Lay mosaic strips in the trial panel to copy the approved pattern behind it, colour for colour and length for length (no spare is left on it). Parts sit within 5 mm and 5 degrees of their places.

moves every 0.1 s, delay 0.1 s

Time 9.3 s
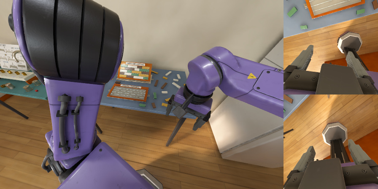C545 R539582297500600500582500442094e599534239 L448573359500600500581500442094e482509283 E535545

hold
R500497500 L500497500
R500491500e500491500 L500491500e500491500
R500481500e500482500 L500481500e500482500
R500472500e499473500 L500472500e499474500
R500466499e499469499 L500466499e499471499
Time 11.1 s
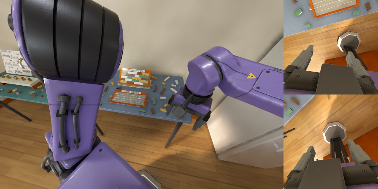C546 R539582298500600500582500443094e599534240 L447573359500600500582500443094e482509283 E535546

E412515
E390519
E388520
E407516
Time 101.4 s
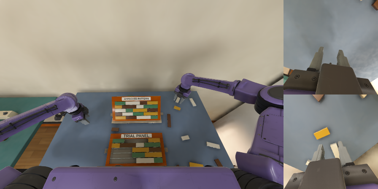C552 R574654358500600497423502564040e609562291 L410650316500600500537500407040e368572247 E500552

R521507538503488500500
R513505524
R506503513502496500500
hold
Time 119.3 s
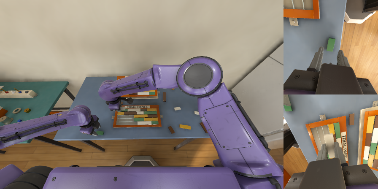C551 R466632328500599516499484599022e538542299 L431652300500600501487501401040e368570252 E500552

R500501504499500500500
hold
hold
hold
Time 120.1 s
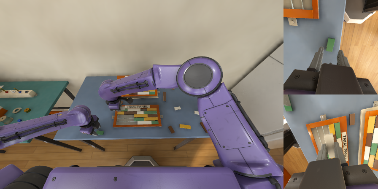C552 R466633327500599515499485599022e538542297 L431653299500600500487500401040e368569250 E500552

R500520499
R500533499e494519506
R500543500e496530511
R500547500e500539515
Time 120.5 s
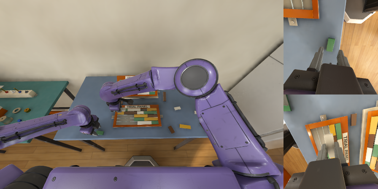C552 R465637328500599515499485599022e537544298 L431652299500600500487500401040e368569251 E500552

R499545500e500540514
R500538500e499533510
R500530499e500527507
R500519500
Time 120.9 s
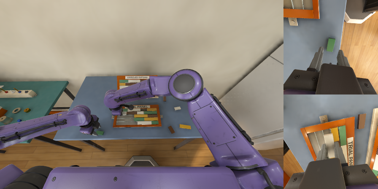C552 R465651327500599514498486599022e536556302 L431653299500600500487500401040e368569250 E500552

hold
hold
hold
hold
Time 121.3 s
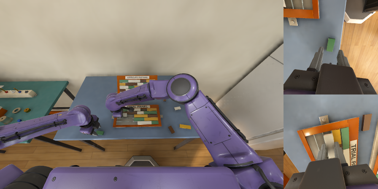C552 R465656328500599515499485599022e536560303 L431652299500600500487500401040e368569250 E500552

R501505499 L500506500
R501511499 L500512500
R501515499e500512502 L500518500
R501515500e501515503 L500520500
R500511499e502514503 L500520501
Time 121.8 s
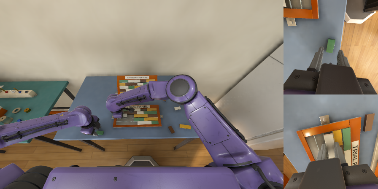C552 R465658327500599515499485599022e536561303 L431655299500600500487500401040e369568252 E500552

R500507498e503512503 L501519500
R498503497e501506501 L501516500
R498501498 L500512500
L500508500
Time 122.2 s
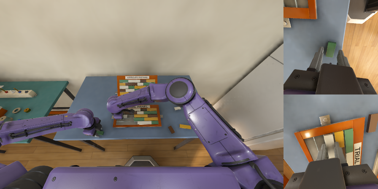C552 R465661327500599515499485599022e537565304 L431661299500600500487500401040e370566257 E500552

R498500498 L500506499
hold
hold
hold
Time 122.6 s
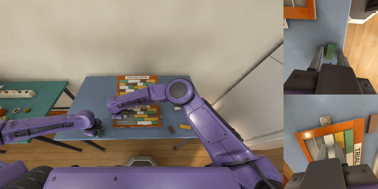C552 R465662327500599515499485599022e536565304 L431664299500600500487500401040e371566259 E500552

hold
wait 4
R499500498499499500518 L499500499500500500473
hold
hold
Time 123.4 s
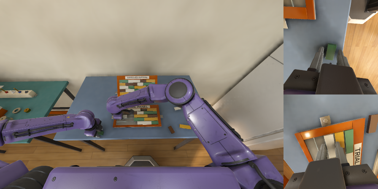C552 R465662327500599515498485599039e536566304 L431664299500600500487500401024e371566259 E500552

R500500500500500500500
R501496501 L501496500
R501489501 L501489500
R506482499500502501500 L503482501
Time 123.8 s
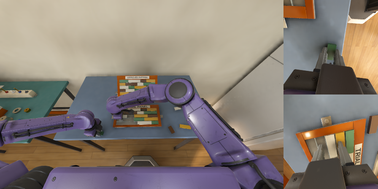C552 R465661327500599515498486599040e536566304 L431664299500600500487500401022e371566258 E500552

R515478495500506501500 L506479504501500500500
R530479491499512502500e527472504 L513479508501499500500
R546482488498518502500e539470505 L522480513502498500500
R557487486497522503500 L530482518502497500500
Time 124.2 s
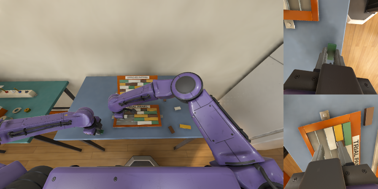C552 R470655326500599515505485599040e540560305 L433658300500600501487501401022e371565258 E500552

R563491485496525503500 L535486520503497500500
R566495484496525503500 L538490521503497500500
R566497483496526502500e549473495 L538493521504497500500e531481545
R566499482496526502500e549477493 L539496521503497499500e533486543
